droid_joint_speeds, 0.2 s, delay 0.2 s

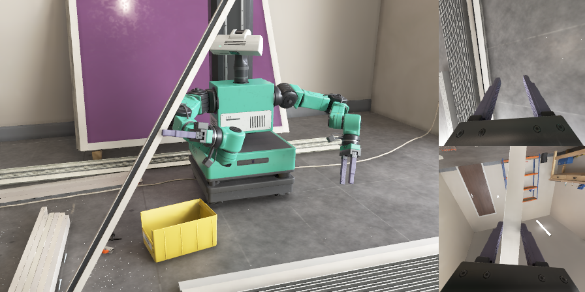R joints 90 34 -106 65 -1 -112 114, 595 -403 471, 18 -96 22, 95 23 22, 38. L joints -17 77 9 127 75 -62 120, 457 295 177, 39 -26 -88, -91 0 -41, 50. Torso joints 19. Camera 1699 -516 791, -92 23 -31, 25 97 -2

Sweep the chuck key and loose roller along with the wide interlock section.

[0.13, 0.44, 0.10, 0.51, -0.05, 0.18, -0.17, 0.63, 0.00, 0.00, 0.00, 0.00, 0.00, 0.00, 0.00, 0.38, 0.000]
